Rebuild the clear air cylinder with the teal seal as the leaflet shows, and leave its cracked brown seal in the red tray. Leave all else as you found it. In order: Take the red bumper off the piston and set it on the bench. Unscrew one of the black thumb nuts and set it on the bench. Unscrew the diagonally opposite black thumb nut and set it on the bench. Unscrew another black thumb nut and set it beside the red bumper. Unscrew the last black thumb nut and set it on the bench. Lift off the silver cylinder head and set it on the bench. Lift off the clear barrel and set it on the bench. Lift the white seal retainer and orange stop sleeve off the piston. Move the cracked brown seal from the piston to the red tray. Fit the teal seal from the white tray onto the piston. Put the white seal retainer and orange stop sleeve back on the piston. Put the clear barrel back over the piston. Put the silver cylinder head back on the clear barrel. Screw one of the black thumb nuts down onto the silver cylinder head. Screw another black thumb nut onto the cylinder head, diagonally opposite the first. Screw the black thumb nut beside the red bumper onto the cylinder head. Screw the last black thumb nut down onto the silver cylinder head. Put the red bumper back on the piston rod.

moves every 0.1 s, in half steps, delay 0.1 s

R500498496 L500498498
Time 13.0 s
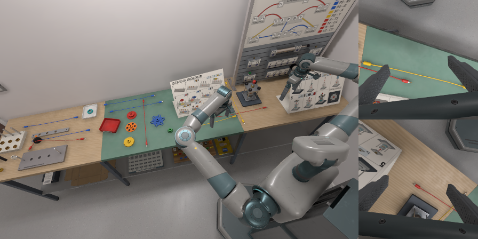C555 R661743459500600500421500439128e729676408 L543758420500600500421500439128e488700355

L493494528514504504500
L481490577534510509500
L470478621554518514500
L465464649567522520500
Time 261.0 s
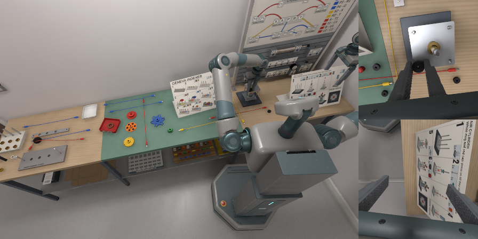C555 R722717469500600500497500600128e761682401 L611764493500600500599500510026e539671456

L498500498498644500500
L498500498498644500500
L498500498498644500500e488544518
L498500498498644498500
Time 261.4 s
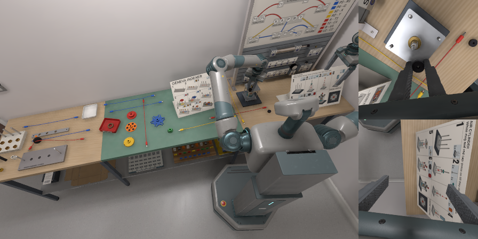C555 R722717469500600500497500600128e761682401 L611764493499600500569501428026e535679459

L498500498498644498500
L498500498498644500500
L498500498498644500500e493540513
L498500498498644500500
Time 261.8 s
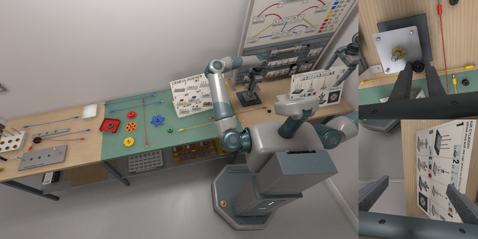C555 R722717469500600500497500600128e761682401 L611764493500600500505500400026e533684461

L498500498498642500500
L498500498500642500500e498532510
L498498498500642500500
L498498498500644500500
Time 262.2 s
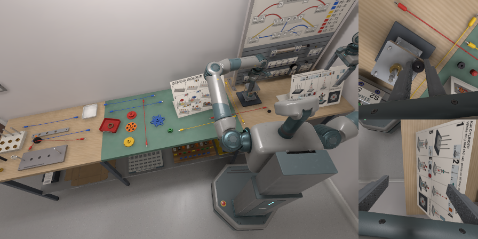C555 R722717469500600500497500600128e761682401 L611764493500600500424500435026e532690463

L498500498500644500500
L498500498500644500500e502528509
L498500498500636500500
L498500498500598500500
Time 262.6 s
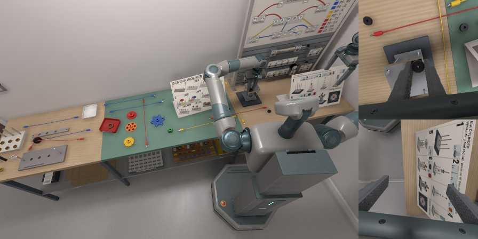C555 R722717469500600500497500600128e761682401 L611764493500600500400500501026e531694464

L498500498500554500510
L498500498500520500509
hold
hold
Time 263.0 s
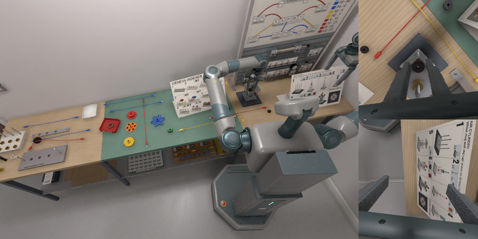C555 R722717469500600500497500600128e761682401 L611764493500600500409500542035e531696464

L498496498500494500500
L498496498500456500500
L498498498500412500500
L498498498500378500500e507478495
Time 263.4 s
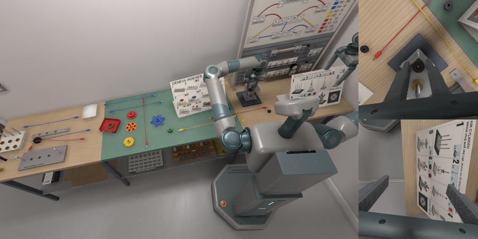C555 R722717469500600500497500600128e761682401 L611764493500600500407500537035e531696464

L498498500500364500500
L498498500500358500500
L496498497500356500500
L496498497500356500500e507472493
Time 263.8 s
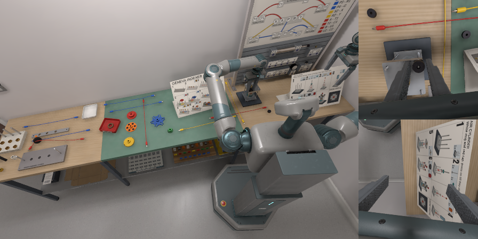C555 R722717469500600500497500600128e761682401 L611764493500600500406500467035e532692463

L498498498500358500500
L498498498500358500500
L498498498500358500500
L498498498500356500500e512468490
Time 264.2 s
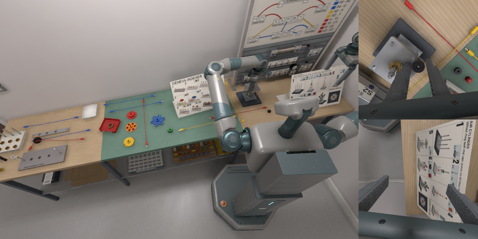C555 R722717469500600500497500600128e761682401 L611764493500600500459500409035e533687462

L498498498502356500500
L498496498502356500500
L498496498502358500500
L498498500500358498500
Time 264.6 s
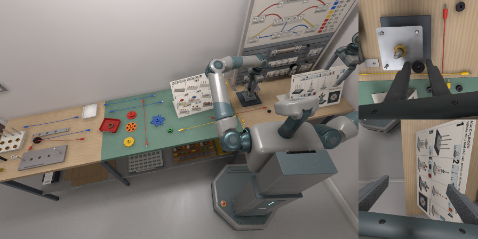C555 R722717469500600500497500600128e761682401 L611764493500600500539500408035e534681460

L496498497500358500500e517466487
L496498497500356500500
L498496498502356500500
L498498498502356500500e528458481
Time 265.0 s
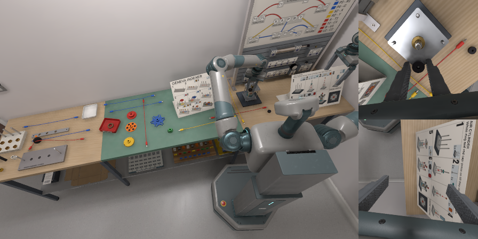C555 R722717469500600500497500600128e761682401 L611764493500600500593500465035e536676458

L498498498500358500500
L498498498500358500500
L498498498500358500500
L498498498500358500500
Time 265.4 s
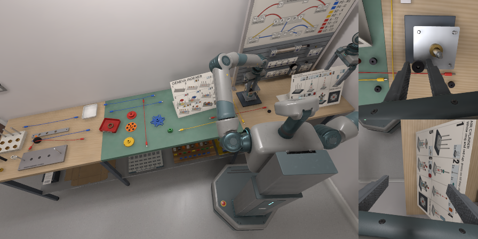C555 R722717469500600500497500600128e761682401 L611764493500600500590500544035e540668455

L498496500502364500500e541458475
L498496500502402500500
L498496500500446500500
L498498498
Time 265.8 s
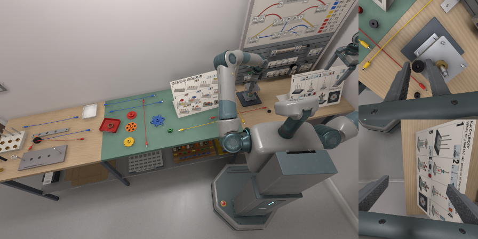C555 R722717469500600500497500600128e761682401 L611764493500600500536500593035e546661451

L496500497500494500500
hold
L498498498500500500466
hold
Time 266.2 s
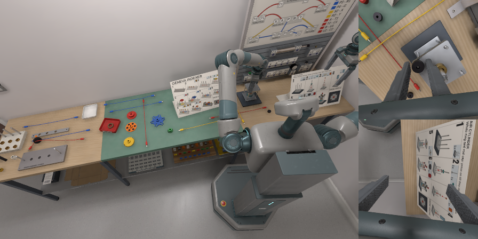C555 R721717469500600500497500600128e761682401 L611764493500600500527500596035e547661450

hold
hold
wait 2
L498498498500546500500
L498498498500590500500
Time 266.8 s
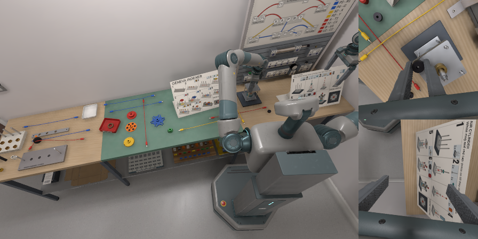C555 R722717469500600500497500600128e761682401 L611764493500600500528500596025e547661450

L498498498500626500500
L498498498500638500500
L498498498500642498500
L498498498498642498500e473548525
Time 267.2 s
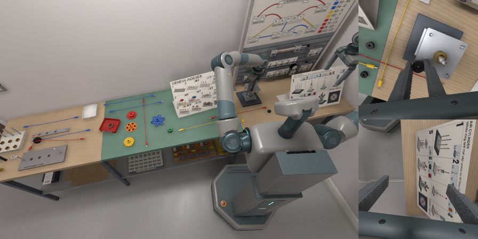C555 R722717469500600500497500600128e761682401 L611764493499600500582500557025e542666453

L498498498498642500500
L498498498498642500500
L498498498500642500500
L498498498500642500500
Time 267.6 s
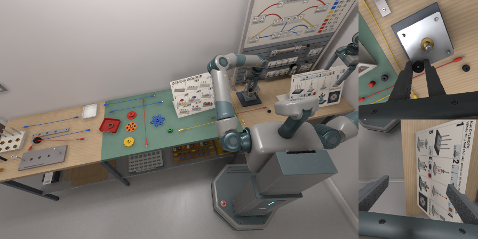C555 R722717469500600500497500600128e761682401 L611764493500600500595500470025e537675458

L498498498498642500500
L498498498498644500500e489542516
L498498498498644500500
L498498498500644498500
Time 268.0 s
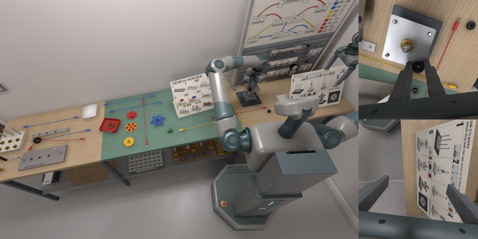C555 R722717469500600500497500600128e761682401 L611764493499600500553500415025e535680460

L498498498498642498500
L498498498498642500500e494536511
L498498498498642500500
L498498498498644500500
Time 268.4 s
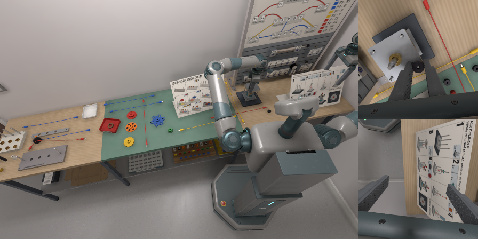C555 R722717469500600500497500600128e761682401 L611764493500600500475500403025e533686462

L498498498498644500500
L498498498498644500500e500528508
L498498498500642500500
L498498498500642500500
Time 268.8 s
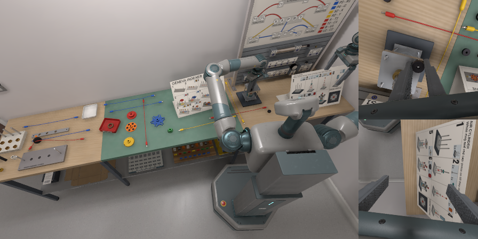C555 R722717469500600500497500600128e761682401 L611764493500600500412500452025e532691463

L498498498500642500500
L498498500500636500500
L498498500500598500500
L498498500500556500510
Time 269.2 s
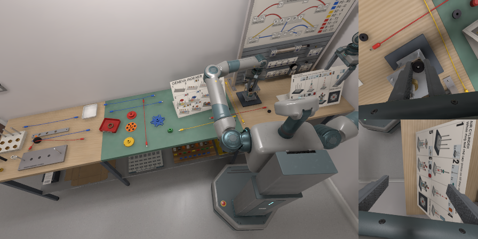C555 R722717469500600500497500600128e761682401 L611765493500600500406500534025e531696464

L498498498500522500509
hold
hold
L498498498500492500500
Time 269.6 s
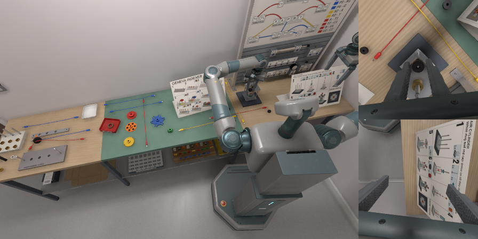C555 R722717469500600500497500600128e761682401 L611764493500600500410500543034e531697465

L498498498500454500500
L498498498500412500500e507482497
L498498498500378500500
L498498498500364500500
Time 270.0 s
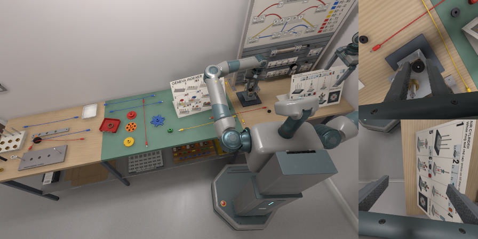C555 R722717469500600500497500600128e761682401 L611765493500600500401500515034e531696464

L496498497500358500500
L498498498500358500500e507474493
L496498499500356500500
L498496500502356500500
